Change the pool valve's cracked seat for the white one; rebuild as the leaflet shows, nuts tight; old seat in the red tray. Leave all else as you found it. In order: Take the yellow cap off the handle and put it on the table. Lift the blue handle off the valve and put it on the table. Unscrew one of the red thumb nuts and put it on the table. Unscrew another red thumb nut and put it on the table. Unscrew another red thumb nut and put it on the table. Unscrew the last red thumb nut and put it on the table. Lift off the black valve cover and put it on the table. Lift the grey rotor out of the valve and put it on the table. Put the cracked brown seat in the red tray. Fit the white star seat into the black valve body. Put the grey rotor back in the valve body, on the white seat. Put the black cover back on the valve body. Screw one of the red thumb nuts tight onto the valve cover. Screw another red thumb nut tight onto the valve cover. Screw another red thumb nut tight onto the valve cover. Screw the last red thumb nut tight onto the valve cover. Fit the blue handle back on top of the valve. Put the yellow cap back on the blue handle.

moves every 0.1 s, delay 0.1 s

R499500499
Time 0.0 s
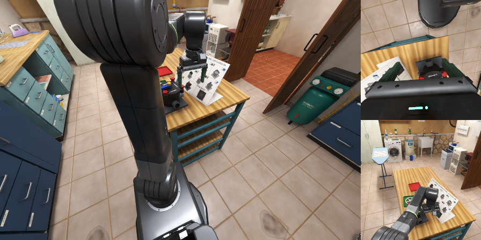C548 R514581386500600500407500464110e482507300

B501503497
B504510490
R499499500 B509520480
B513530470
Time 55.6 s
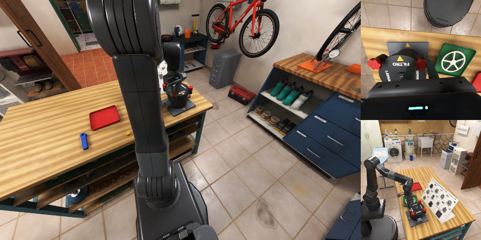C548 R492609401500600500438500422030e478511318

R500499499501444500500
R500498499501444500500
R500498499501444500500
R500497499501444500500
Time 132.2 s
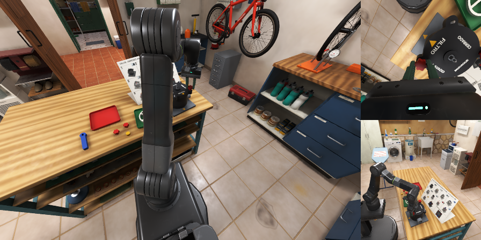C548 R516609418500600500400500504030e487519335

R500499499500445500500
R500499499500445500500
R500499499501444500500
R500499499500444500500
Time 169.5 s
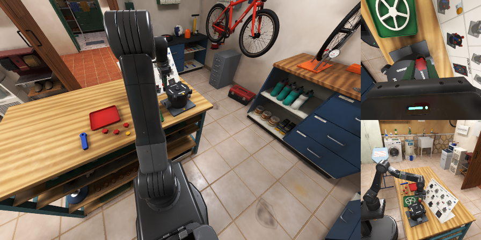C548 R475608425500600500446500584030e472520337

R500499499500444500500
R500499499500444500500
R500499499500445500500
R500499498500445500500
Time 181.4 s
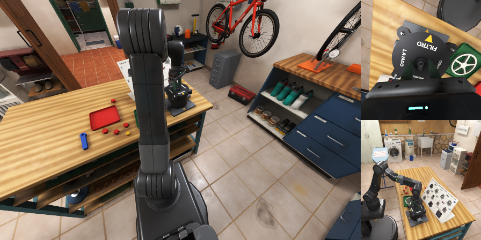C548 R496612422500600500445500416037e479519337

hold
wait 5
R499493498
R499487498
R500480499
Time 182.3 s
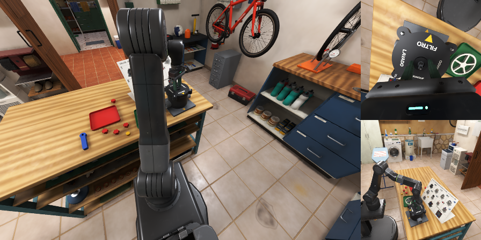C548 R496609421500600500445500416037e479519336

R500475499
R500475499
R500478499
R500487499
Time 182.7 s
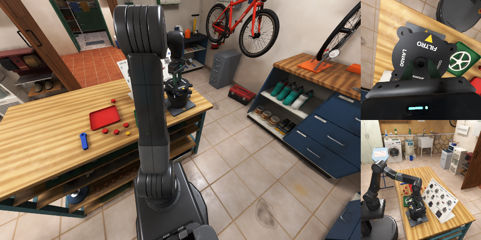C548 R496600421500600500445500416037e479518333

R499494499
hold
hold
R484494493
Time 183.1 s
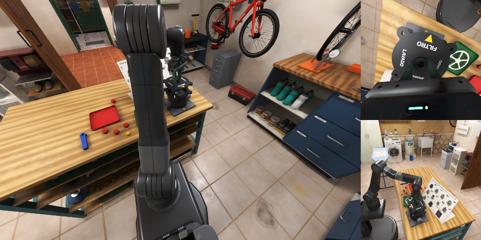C548 R495599421500600500445500416037e479518333

R467491488
R453494485
R448500484
R447504483
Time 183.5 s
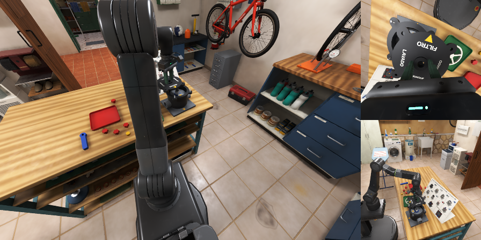C548 R478598416501600500445501416037e473515327

R447506483
R447507483
R447507483
R448508483
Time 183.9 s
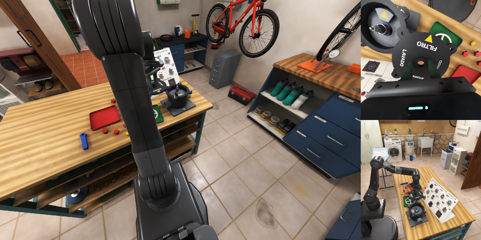C548 R452602409501600500445501416037e467514322

R448509483
R448510483
R448510484
R448510484
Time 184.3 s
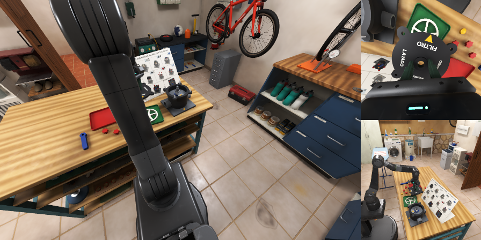C548 R431606403501600500445501416037e459514321

R448511483
R449511483
R449511484
R449512484
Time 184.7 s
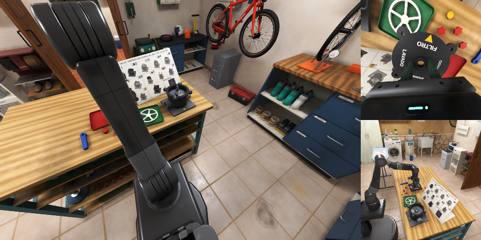C548 R409611396501600500445501416037e450517321

R449513484
R449512484
R449512484
R449513484
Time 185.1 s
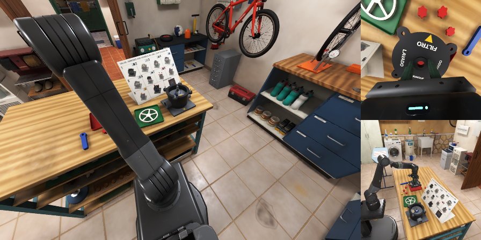C548 R383618388501600500445501416037e438522322

R450514485
R450514485
R450515484
R450515484
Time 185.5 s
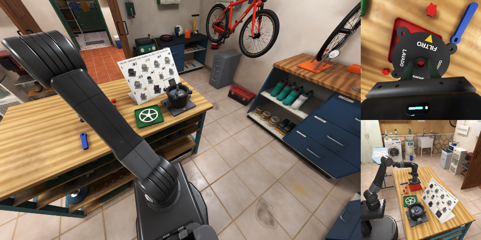C548 R363624382501600500445501416037e424530322

R451516485
R452517485
R452518485
R454521486
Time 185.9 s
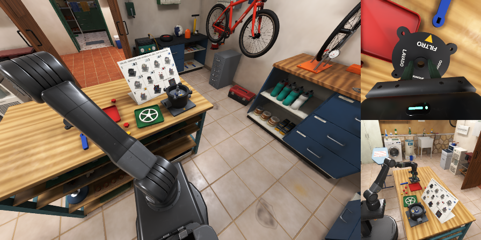C548 R342633376501600500445500416037e409541322

R460524487
R476522492
R492518497
R501509500
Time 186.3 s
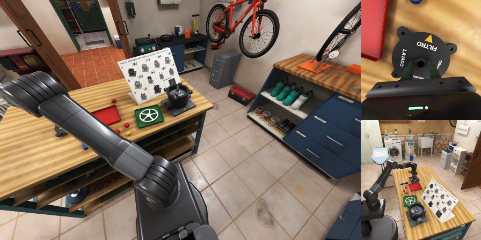C548 R330643373501600500445500416037e401551322

hold
hold
R501499500
R501500500500500501517
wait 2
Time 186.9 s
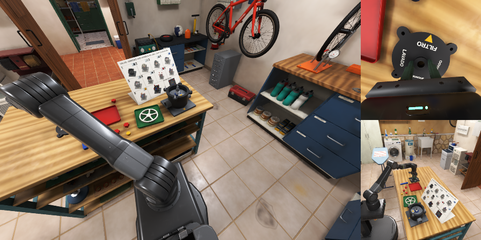C548 R330643373500600500445500416037e400551322

hold
hold
R501500499500500500500
hold
hold
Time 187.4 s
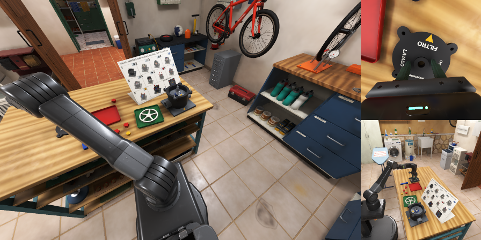C548 R330643373500600500445500416054e400552322

R509489502
R519479505500501500475
R534475510500503500500
R545478512500503500500
R550480514500503500500
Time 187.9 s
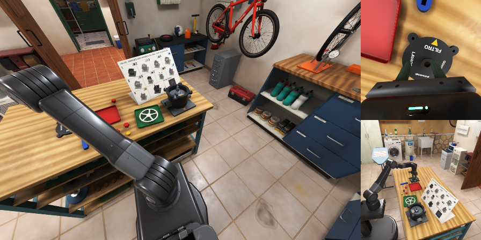C548 R343635377500600500443500418029e410541322

R550482514500503500500
R550484514500504500500
R551484514500504500500
R551484514500503499500
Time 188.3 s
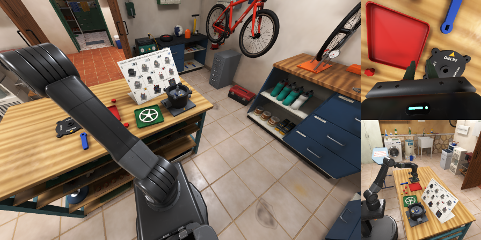C548 R362629382499600500439500421029e424530323

R551484515500503499500
R551485515500503500500
R552485514500503500500
R552485514500504499500
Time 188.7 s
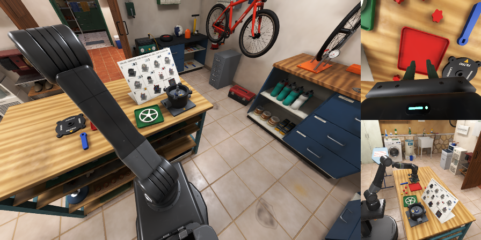C548 R384622389499600500435499424029e437522323

R551486514500504499500
R551486514500503500500
R551486514500503500500
R551486514501504499500
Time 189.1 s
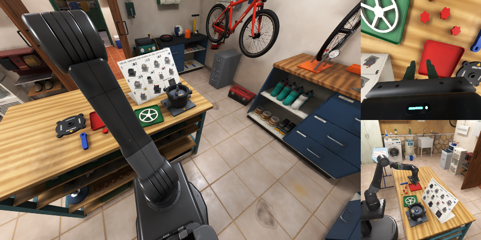C548 R406616395499600500431499427029e449518322

R551487515501504499500
R551487515500503500500
R552487514500503500500
R552487514500503499500
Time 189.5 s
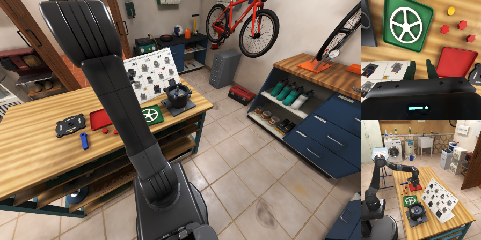C548 R428611402499600500428499431029e459515322

R551487514500503499500
R550488514500504499500
R551488514500504499500
R551488515500503500500
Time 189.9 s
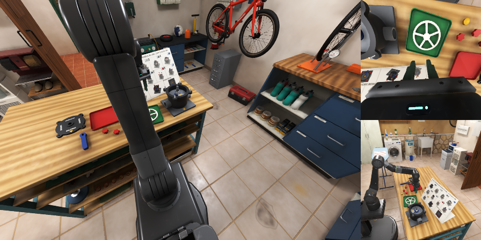C548 R453605409500600500424500435029e466514323

R551489514500503500500
R551490514501504499500
R551490514501504499500
R551491515500503500500
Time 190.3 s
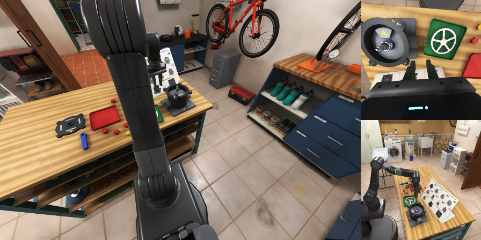C548 R475600415500600500420500440029e473515327

R550493514500503500500
R544496512500503499500
R535499509500502499500
R519501505
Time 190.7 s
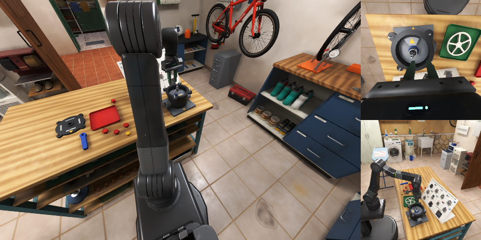C548 R492599421500600500418499442029e479517333

R506500500
hold
hold
R499514499500501500500
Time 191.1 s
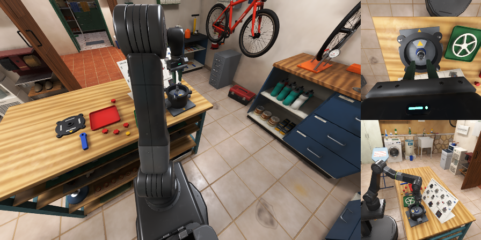C548 R496599421500600500418500443029e479518333

R499527500
R499527500
R499518499
R500509498
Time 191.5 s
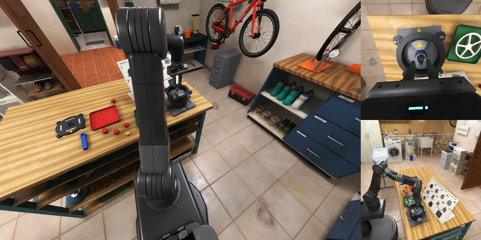C548 R496609422500600500418499443029e479519336

hold
hold
R499499499501500500471
hold
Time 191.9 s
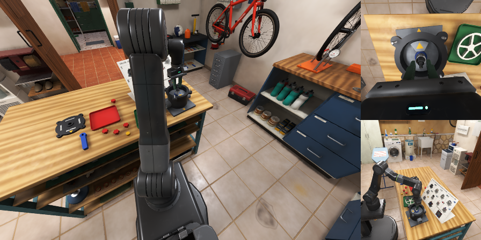C548 R496610422500600500418500443029e479519336

hold
hold
hold
hold
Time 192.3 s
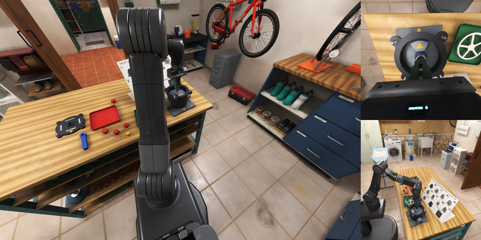C548 R495610422500600500418500443008e479519336

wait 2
R500493499
R500486499
R500478498
R500474498
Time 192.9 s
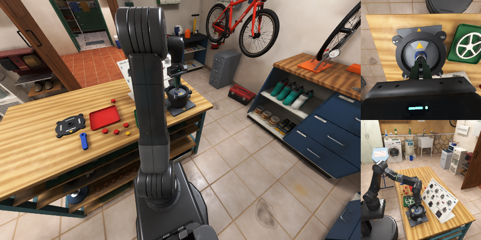C548 R496604421500600500418500443008e479518334

R500473499
R500474499
R499475499
R499478499
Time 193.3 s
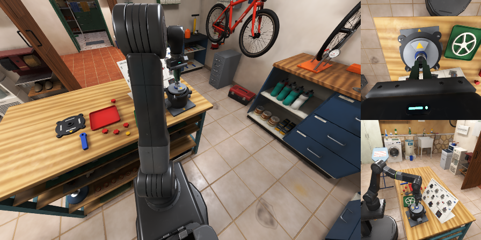C548 R496593422500600500418500443008e479517332

R500487499
R500495499
hold
hold
R486493490
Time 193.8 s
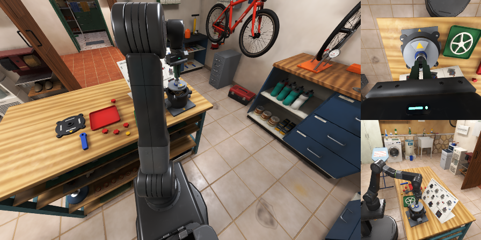C548 R496592422500600500418500443008e479517331

R471489482
R460492476500500499500
R455498473
R453502472
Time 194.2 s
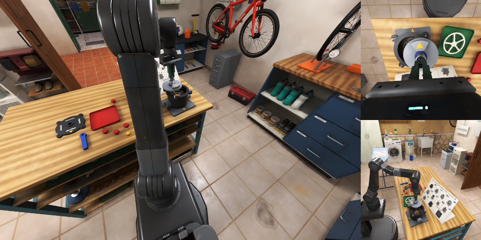C548 R483589414501600500417501444008e475513322

R454503472
R454505472
R454506472
R454506472
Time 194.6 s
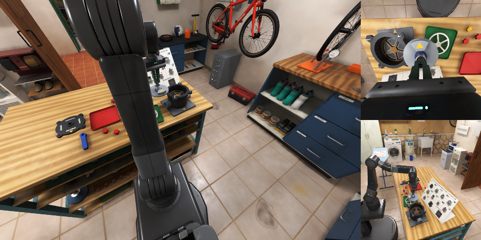C548 R460592401501600500417501444008e471510312

R455506473
R455507473
R454508473
R454508472
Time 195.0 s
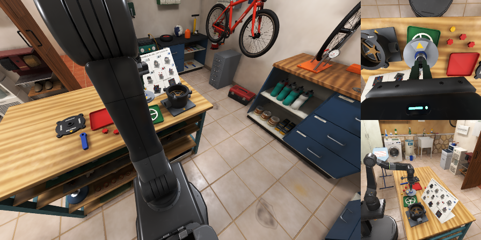C548 R442595391501600500417501444008e468509306

R455508473
R455509473
R455509473
R455510473
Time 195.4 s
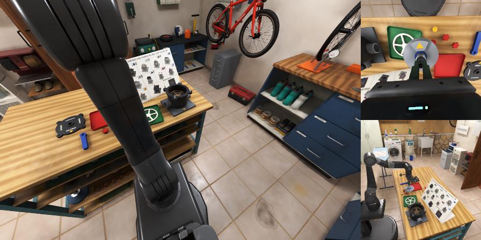C548 R420600378501600500417501444008e464509303

R455510473
R455510474
R455510474
R455511474
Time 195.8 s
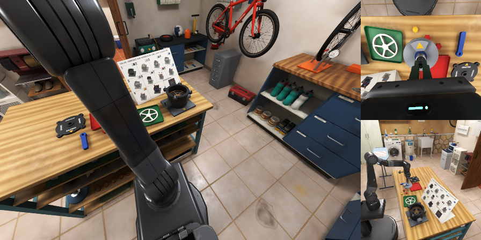C548 R402604368501600500417501444008e456510303

R456512474
R455512474
R455512474
R456512474
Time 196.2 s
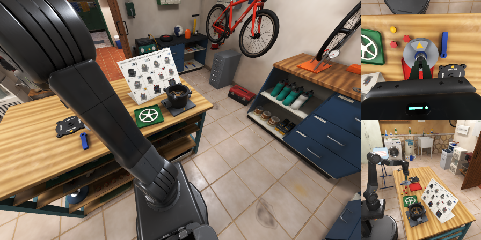C548 R383610357501600500417501444008e446513303

R456512474
R456513475
R456515475500501501500
R457516475
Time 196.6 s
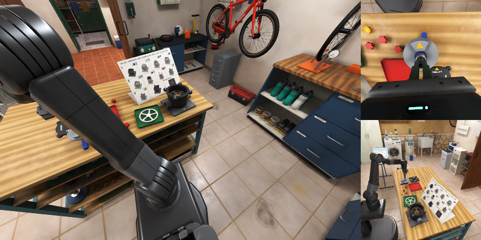C548 R363616345501600500417501444008e433518301

R458517475
R461520476
R466522479
R479520488
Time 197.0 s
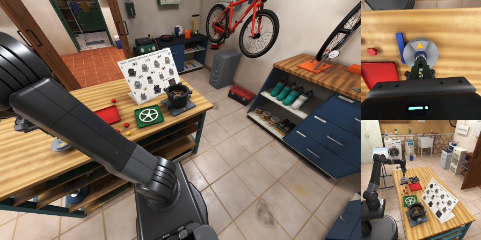C548 R345625335501600501417501444008e419526299

R493517496
R500509500
hold
hold
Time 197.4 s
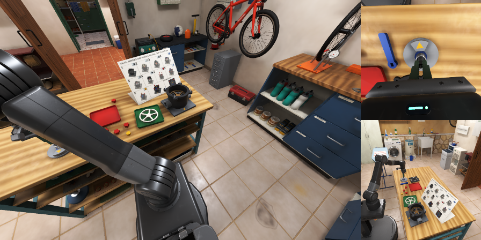C548 R341631333500600500417500444008e416528299

R502500500500500500520
hold
hold
R501500500
hold
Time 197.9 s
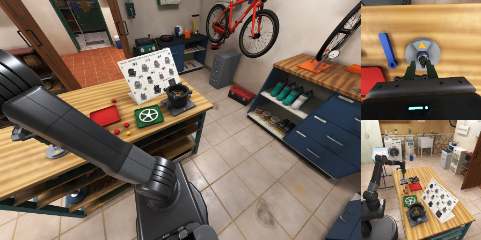C548 R341631333500600500417500444028e416528299

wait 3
R501489500
R503478501
R514474508
R526477516500500500494
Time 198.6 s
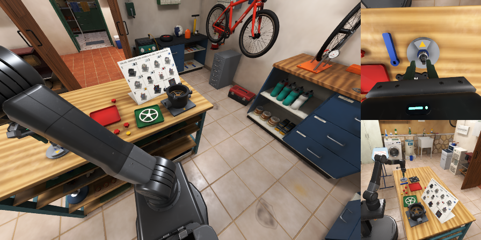C548 R344624334500600500417500444028e420526299

R537482523
R544485527
R546488528
R546489528
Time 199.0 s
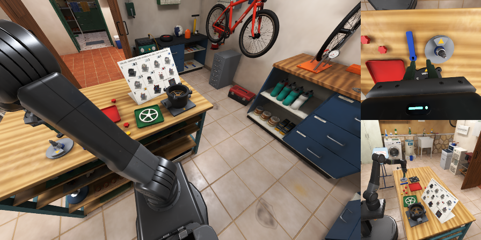C548 R361618345500600500417500444022e433519302

R546490528
R547490529
R547491529
R546491529
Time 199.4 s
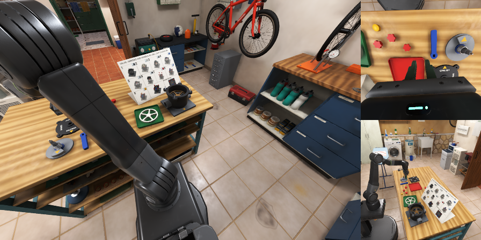C548 R381614358500600500417500444022e445514304

R546492529
R547492529
R547492529
R547493528
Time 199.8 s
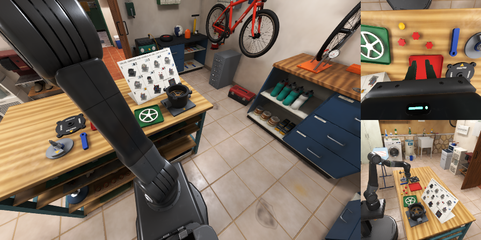C548 R401610371500600500417500444022e454511306

R547493528
R547494529
R546494529
R546494529
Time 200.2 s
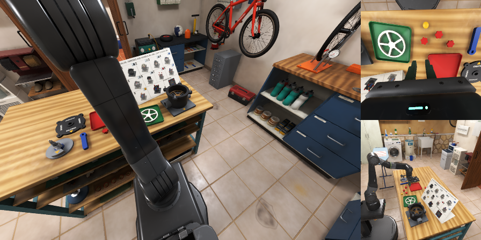C548 R421608383500600500417500444022e460511309

R546494529500499500500
R546495529
R547496529
R547496529
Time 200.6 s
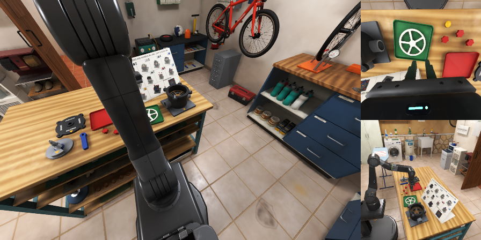C548 R441606396499600499417499444022e465511314

R546497529
R546498529
R546499529
R546499529
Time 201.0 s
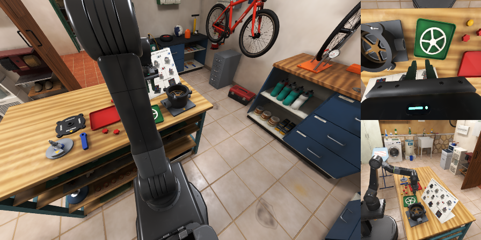C548 R464605410499600499417499444022e469514323

R546500528
R546502528
R546506528
R543510526
